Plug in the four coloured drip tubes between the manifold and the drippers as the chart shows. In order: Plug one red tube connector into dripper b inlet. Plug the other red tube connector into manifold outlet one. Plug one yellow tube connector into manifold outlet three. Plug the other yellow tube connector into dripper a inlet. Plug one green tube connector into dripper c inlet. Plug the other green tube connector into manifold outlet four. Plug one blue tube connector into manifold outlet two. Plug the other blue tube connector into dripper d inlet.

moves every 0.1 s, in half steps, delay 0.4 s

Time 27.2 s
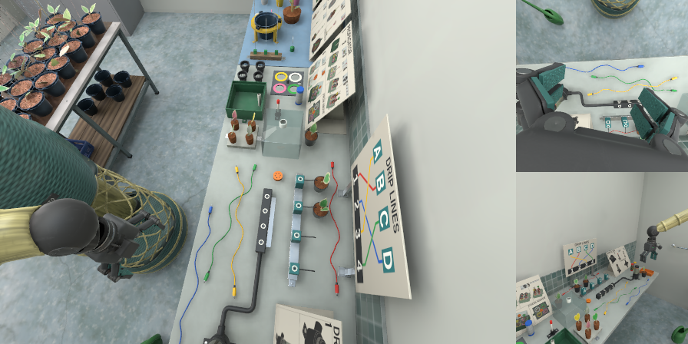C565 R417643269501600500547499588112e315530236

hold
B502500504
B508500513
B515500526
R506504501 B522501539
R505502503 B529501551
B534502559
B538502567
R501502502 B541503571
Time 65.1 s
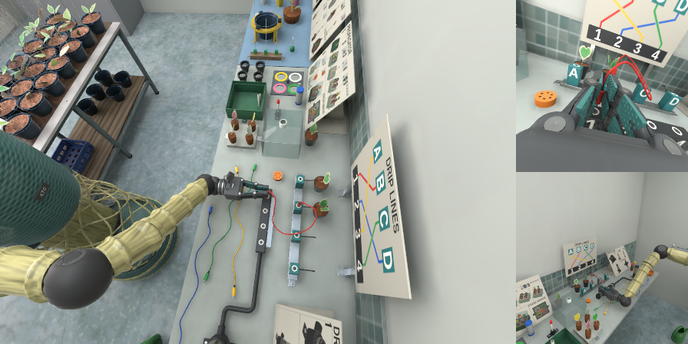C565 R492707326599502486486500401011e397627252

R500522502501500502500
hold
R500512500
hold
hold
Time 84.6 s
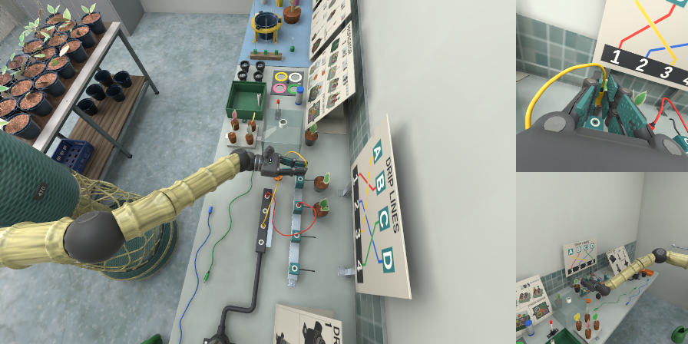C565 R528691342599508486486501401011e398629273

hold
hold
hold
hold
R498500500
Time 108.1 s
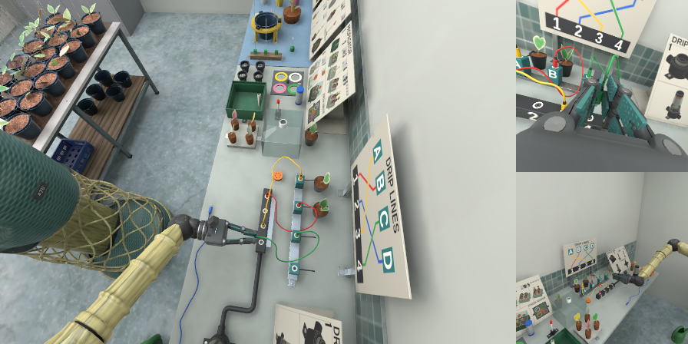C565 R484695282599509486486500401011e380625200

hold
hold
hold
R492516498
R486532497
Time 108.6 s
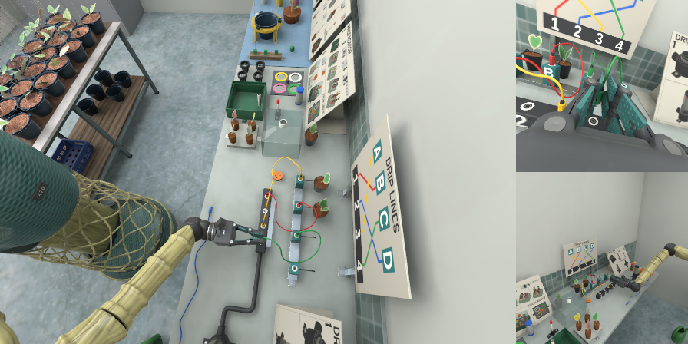C565 R487701282599505486486500401011e382631203

R488534497
R494526499
R498522501
R500520502
R500524502
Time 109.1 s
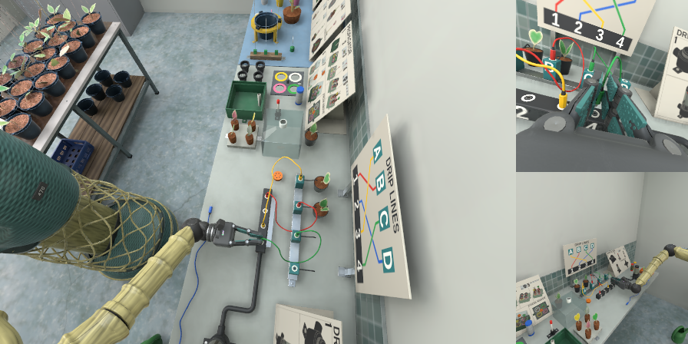C565 R485706282599505486486500401011e382634203

R500526502
R500524502
hold
hold
R501504502
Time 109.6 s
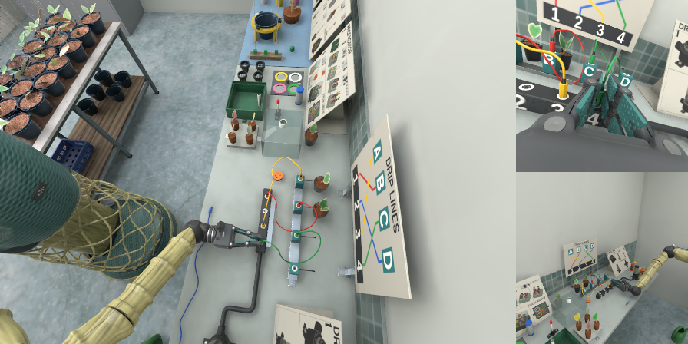C565 R485710281599503486486500401011e383638204

R501498502
R500496502
R500496502
hold
hold
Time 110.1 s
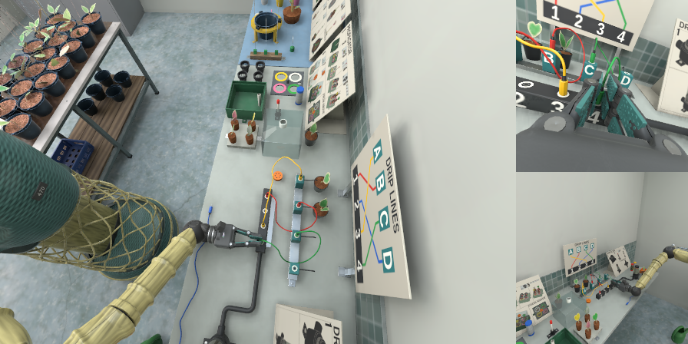C565 R485711281599504486486499401011e383637204

R500496502500500500514
hold
hold
hold
R487496501
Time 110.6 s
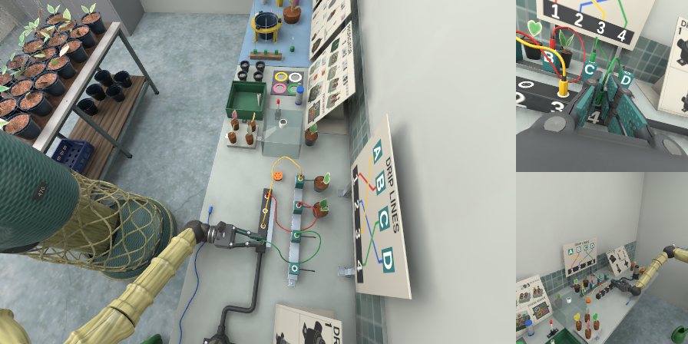C565 R485711281599505486486499401012e383637204

R464486506501500502500
R444462509503500515503
R440430510505502532500
R443422513507508547503e468422462
R446440520512520554500e481468477
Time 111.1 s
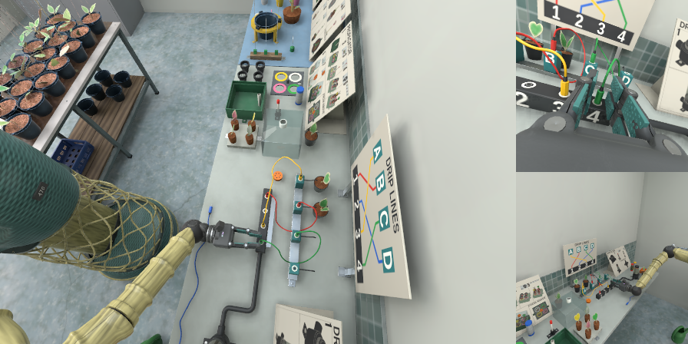C565 R481709282599506486486500401025e382636202

R449460525513528557500e499482504
R449476531517538558500e516480528
R448486537519546556500
R447498543526552554500
R449506543531558551506
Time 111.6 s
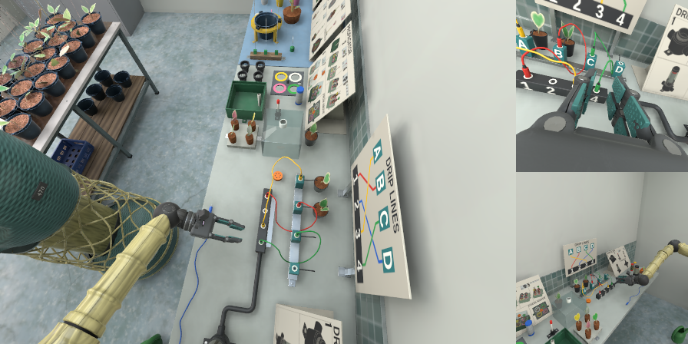C565 R466694286585546477473501404030e377623196

R449512539532562545500
R449516539534564537512
R451520540536568529500
R453524540538572523507
R456526539539572518500e498564489
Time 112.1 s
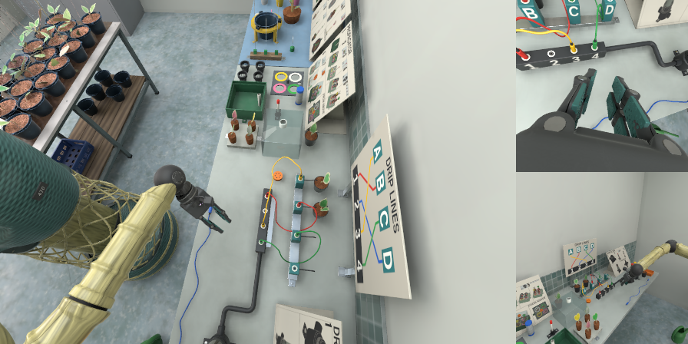C565 R452694296538585464431501428036e384625208

R456528537538572511505
R461534534534566506500
R468538529528556503500
R481540518520536501500
R490542508510516500500
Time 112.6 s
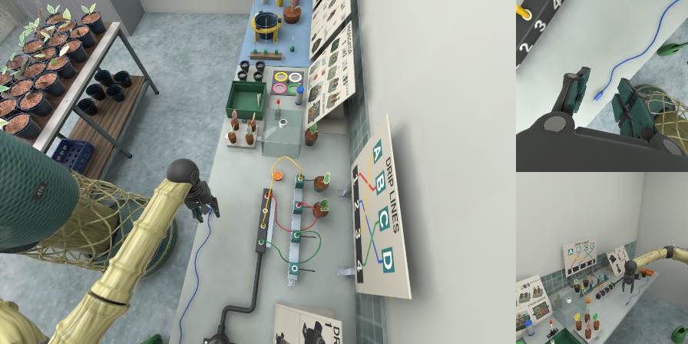C565 R439700307503599485401501486055e385639208

R495530503
hold
hold
hold
hold
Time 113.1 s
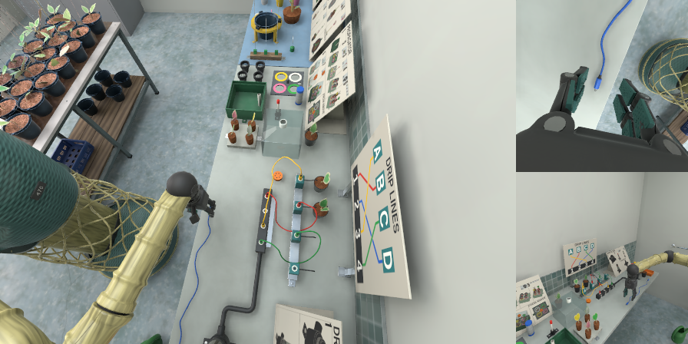C565 R434710311500600500401500514055e382648203

hold
R504530499500502500471e501524502
R509560498500502500467e500536502
R506564499e499534504
R502542500e498522501
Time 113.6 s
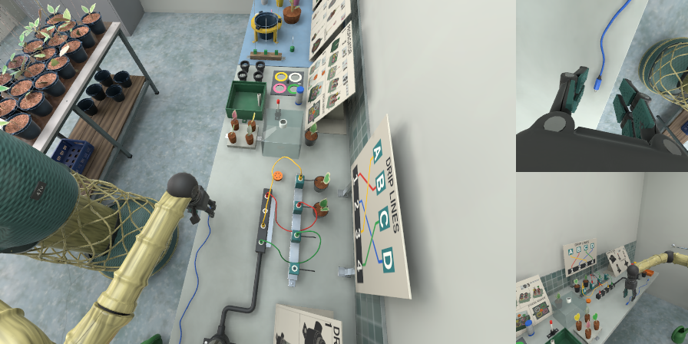C565 R434710311500600500401500514055e382649203

R498526501
hold
hold
R500498500500500500478
hold
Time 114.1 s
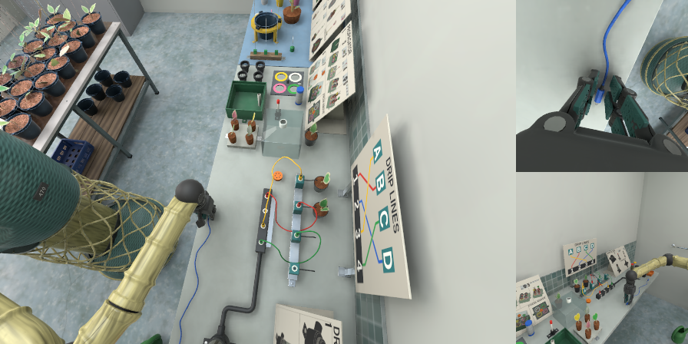C565 R435723311500600500401500515022e382656204

hold
hold
hold
hold
R505470497
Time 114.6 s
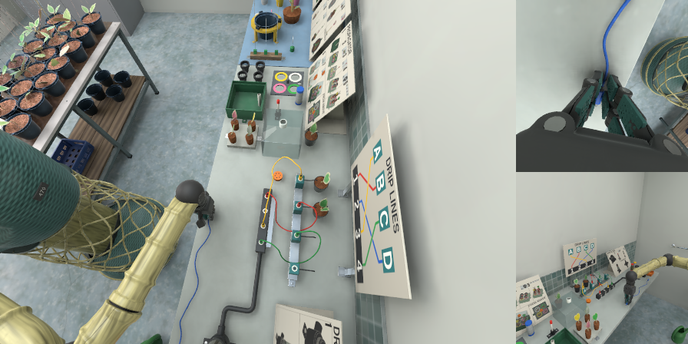C565 R436723311500600500401500515011e382656204

R512438493
R523410491494490501500
R533396491483476502500e521434532
R545398494471462501500
R550408498464450497500
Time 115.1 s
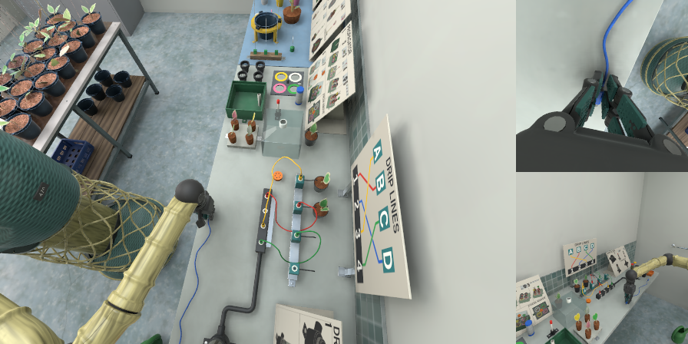C565 R437717310500600500401500515011e382652203

R551416500461444493500
R551418500462444489500
R551420500462444485500e511424550
R553420500463444483500e503426540
R551428502466446479500e496430526
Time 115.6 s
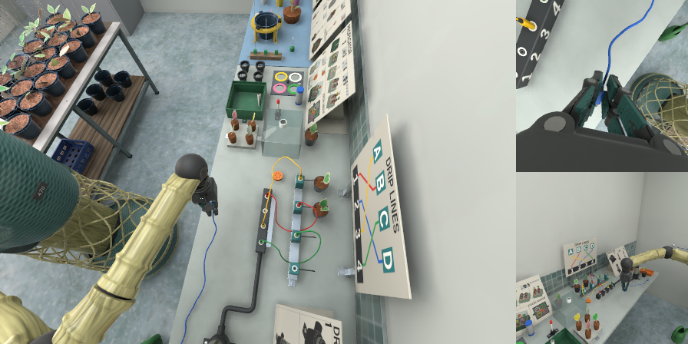C565 R449691308506597475403500477011e389631217

R549436501469448474500e491440510
R547448503472450471500
R545462502474454471500
R540478505476458470500
R537492507479460466500
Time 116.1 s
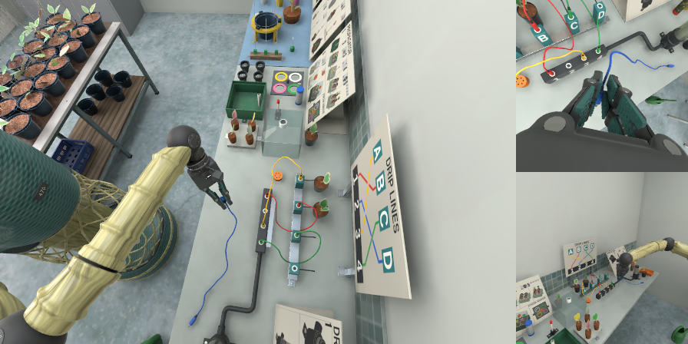C565 R463670308539581457426500433011e389612225

R535508508481464467500
R533520508484470465500
R528534511488474466500
R524546512488476466500
R522556509489480467500
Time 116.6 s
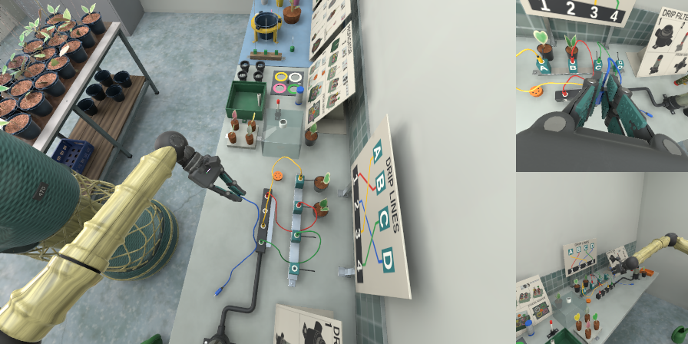C565 R474665309574556463456500410011e386605223

R520564511491482467500
R521566513492482465500
R524570512492482465500
R529576507494484472500
R534580504497488479500
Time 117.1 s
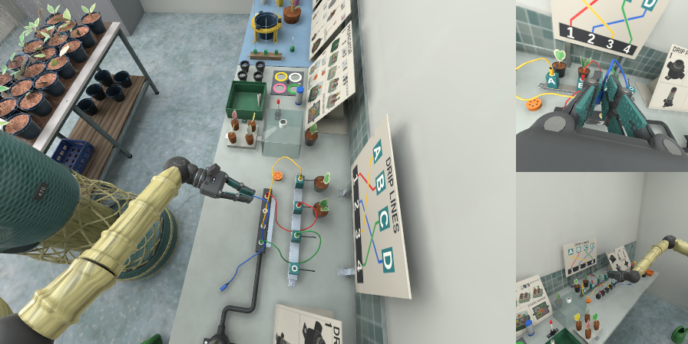C565 R481677311593526475474500403011e389613224

R531572501497494487500
R524560502
R512534501500498500500
R502512500
hold
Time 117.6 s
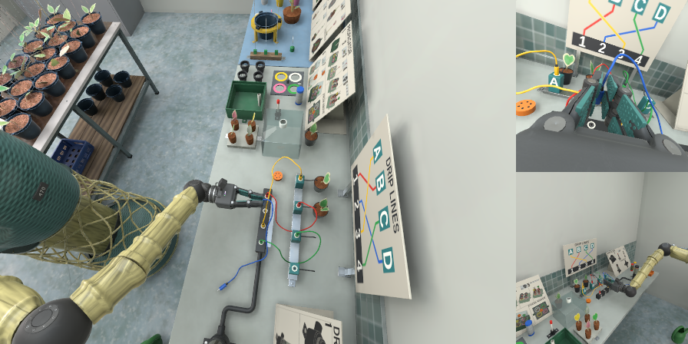C565 R489697313599503485485500401011e393630229

hold
hold
hold
hold
R493516494
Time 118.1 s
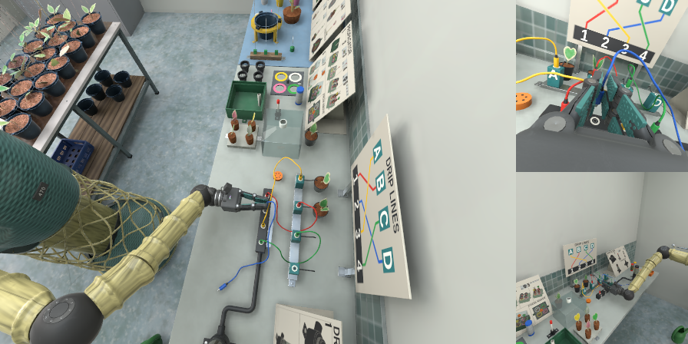C565 R491701313599503486486500401011e393633230

R488530491
R492532492
R497524497
R498522500
R498522500
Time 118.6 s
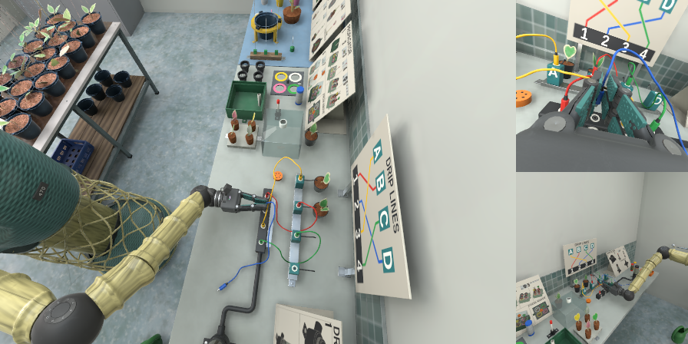C565 R490705312599503486486500401011e393635229

R500522500
R500524502
R500522502
hold
hold
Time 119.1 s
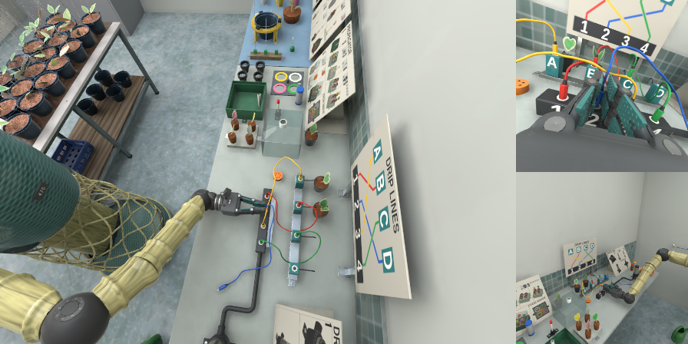C565 R489710311599501485485500401011e394639230

hold
R502504500
R502498500
R500496500501500502500
hold
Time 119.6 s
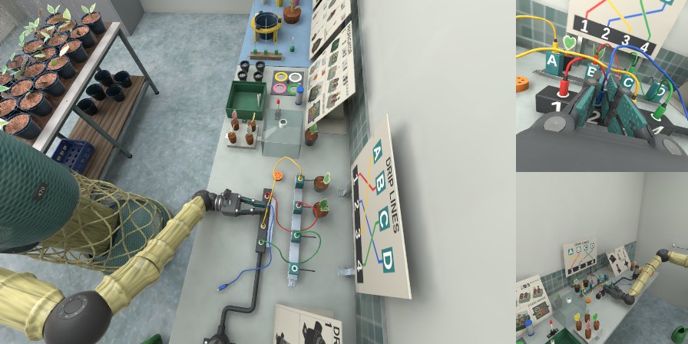C565 R489711311599501485485500401011e394640231

R500496502
hold
R500496502500500500514
hold
hold
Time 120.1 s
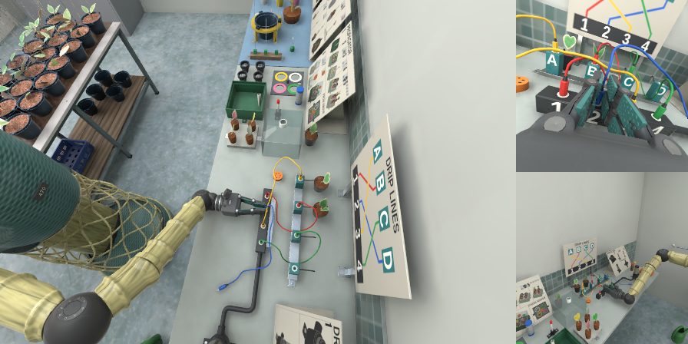C565 R489711311599502485485500401011e394639230

hold
R496500501
R477492503
R455478506501500506503
R443448507503500523500e487436468
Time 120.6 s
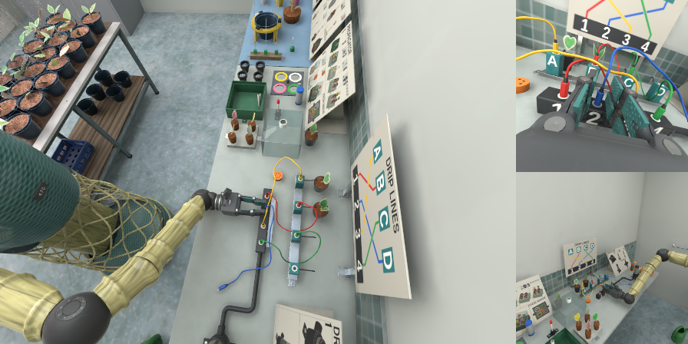C565 R489710311599503485485500401025e394639230

R442424501507500541504
R448426475507494555500
R453444446506488567500
R463466423506486567500
R471488415505484563500
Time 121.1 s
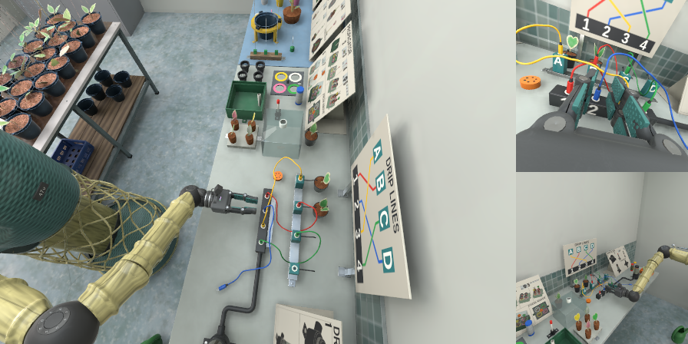C565 R479703312598514486486500401029e392632226

R478500412502482560504
R480504411501480556500
R479508407499478555506e448468444
R479512407498478553500e458490451
R480518405496476550500e469508458
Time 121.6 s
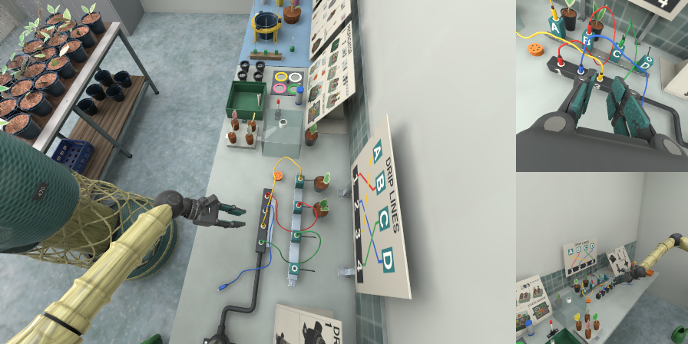C565 R468693293572569499500499400034e374605198

R479524400492472550509e478520464
R476530394488466551500e486530472
R478536396487468546506
R481542409486472540500
R485544435489480528500
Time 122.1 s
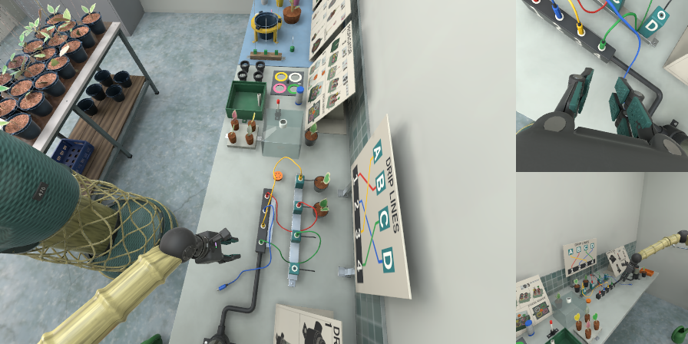C565 R462698267531595507522499403049e363603184

R491544469494490515500
R496536491
R500516498
hold
hold
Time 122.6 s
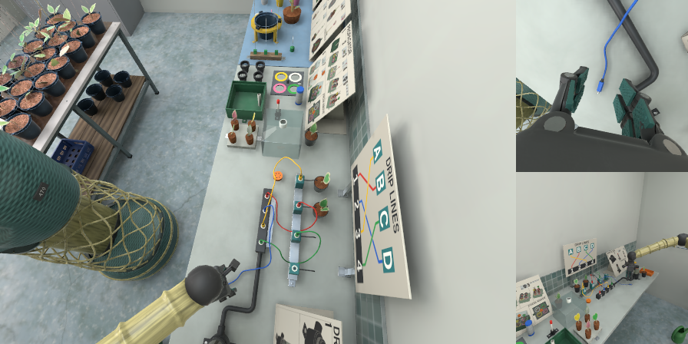C565 R458709246501600501543501410055e364611182

hold
hold
R496530501498500501470
R492556500498502501467
R494560499
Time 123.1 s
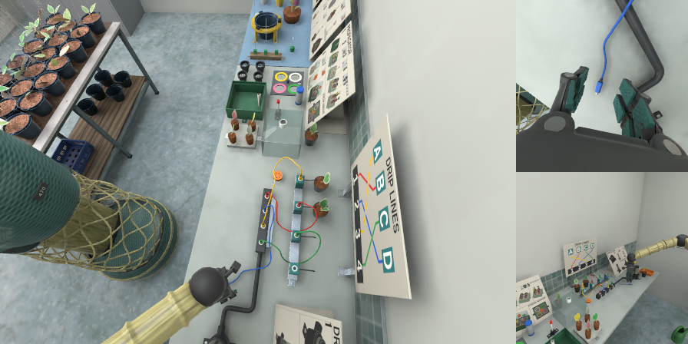C565 R458711246500600501543500410055e364612183

R499544498
R498524501
hold
hold
R500498500500500500478
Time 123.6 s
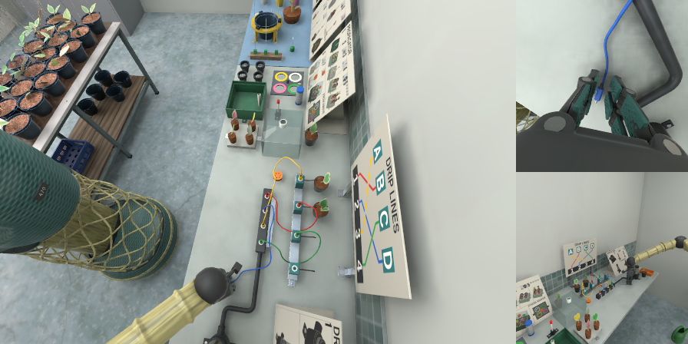C565 R457722245499600500543500410022e367616184

hold
hold
hold
hold
hold
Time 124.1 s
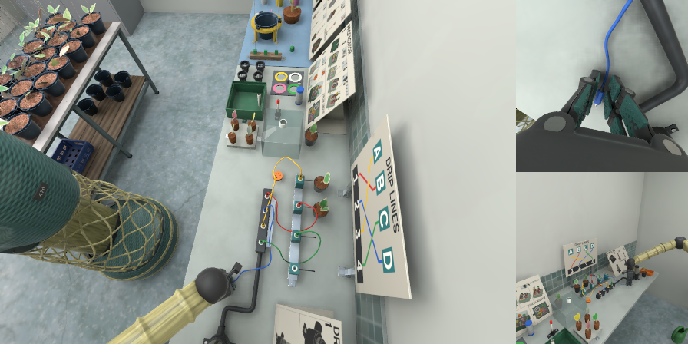C565 R457723246500600500543500410011e367617184

R511470505
R524440510501500496500
R541416516507506481500
R554410517515512464500
R564410515520516449500
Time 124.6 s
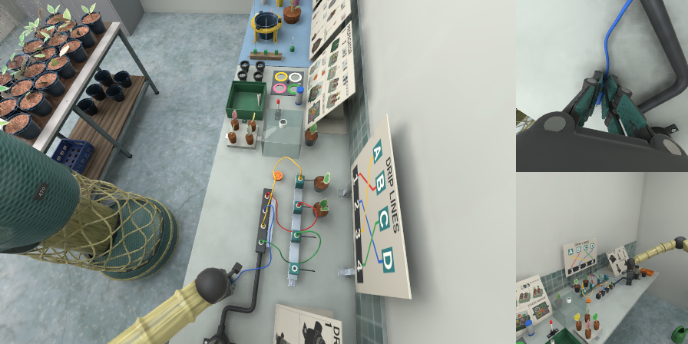C565 R458721246500600500543500410011e367616184

R568416516523518440500e455486456
R568428518522516435500e460498460
R566438518520516435500e468498470
R555452517518512443500e481496483
R544466515514508452500
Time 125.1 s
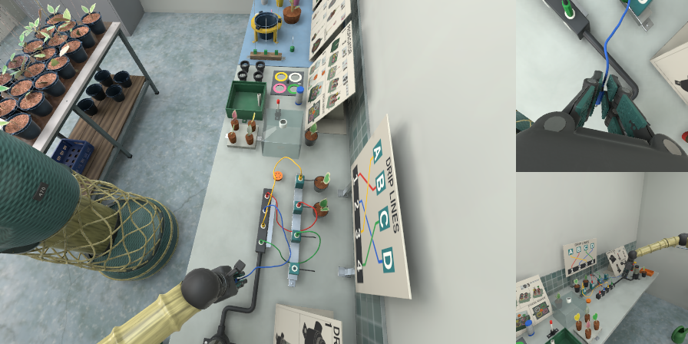C565 R473698250535593511532499405011e359609178

R540474514511506455500
R540480514509506455500
R540482512509506455500
R538484511509506453500
R540486512509506453500
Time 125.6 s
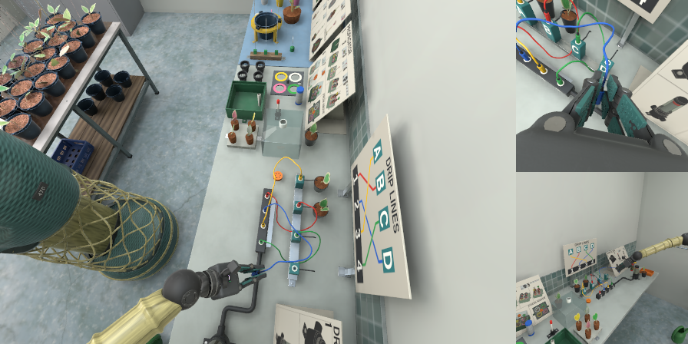C565 R487685254576564516521499402011e355612173

R543488510509506453500
R545492511507506452500
R553512511506506458500e522614528
R565538511504504464500e534610547
R561552512504502476500e532594549
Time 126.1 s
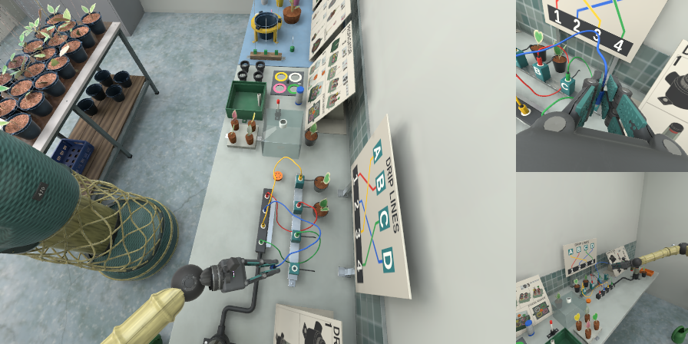C565 R499681257595527515516500401011e357639171

R541556508e524564539
R519538505e511534521
R504516501e504512507
hold
hold
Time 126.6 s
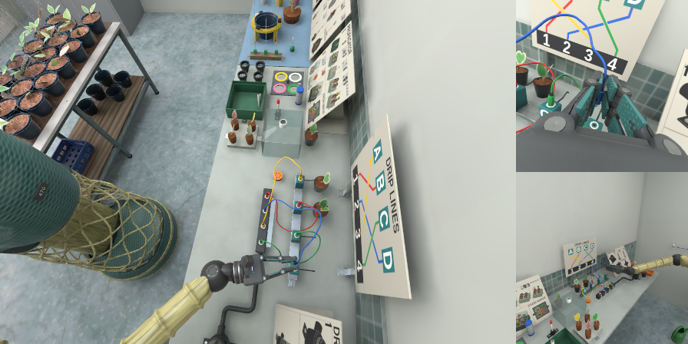C565 R514690260599502513513500401011e364663181

hold
R500500502
hold
hold
R499498504
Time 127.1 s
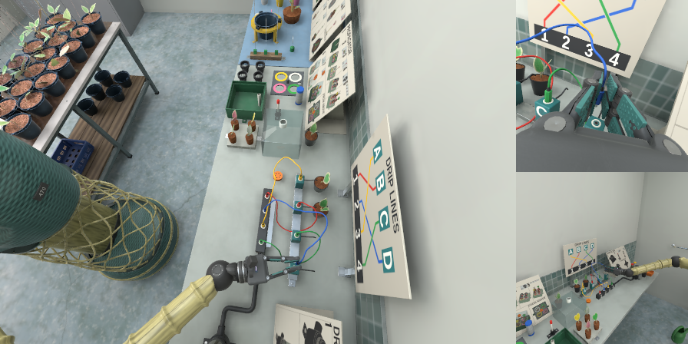C565 R514692260599502512512500401011e364664181

hold
R500500502
hold
hold
hold
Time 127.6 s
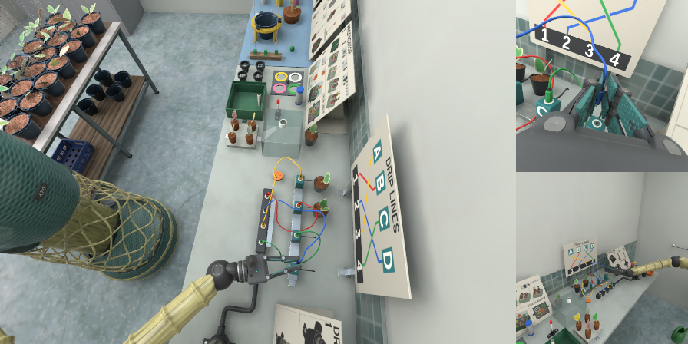C565 R514692260599502512512500401011e365664182

R494514490
R490530481
R492532484500500498500
R496528491
R499524498
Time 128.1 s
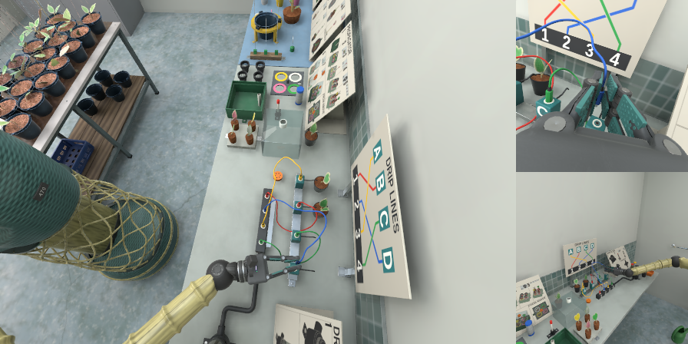C565 R514693259599502512512500401011e364665181

R500520500
R500522500
R502528500
R502524500
R502522500
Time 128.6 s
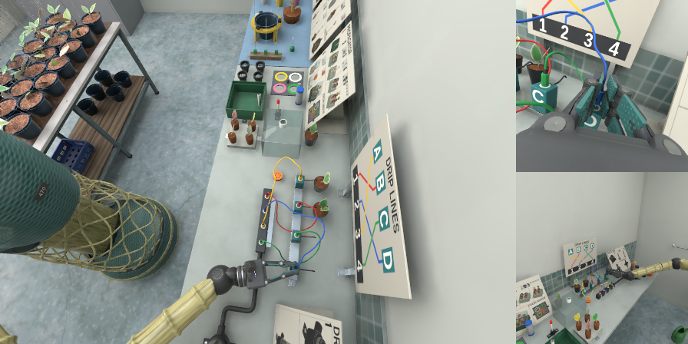C565 R513700257599501512512500401011e362670181

hold
hold
R502504500
R502496500
R502494500
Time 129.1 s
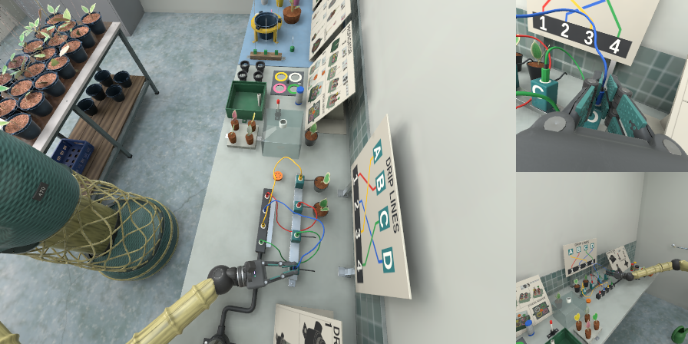C565 R513702257599500512512500401011e362672181

hold
hold
hold
R500494500500500498514
hold
